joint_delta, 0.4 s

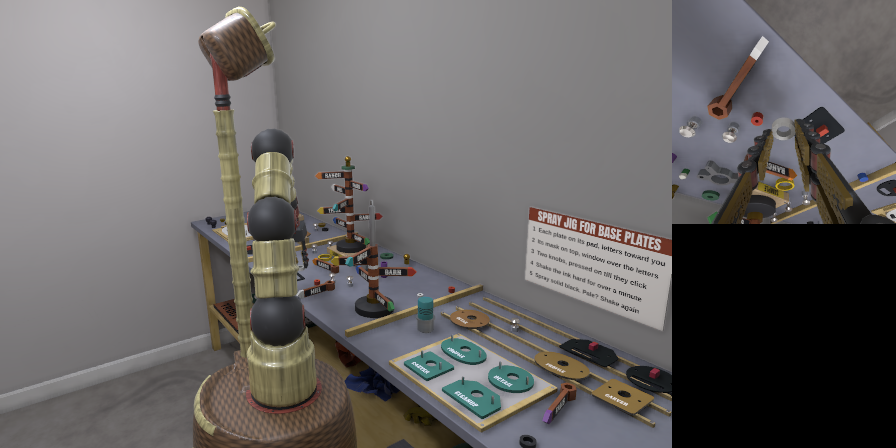R joints -76 15 27 86 -12 31 27, 223 668 98, 19 33 -93, -86 52 0, 30. Torso joints 92. Base. Camera -120 -1066 761, 26 92 -28, 96 -28 -5

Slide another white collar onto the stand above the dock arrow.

R532421468535533576445496
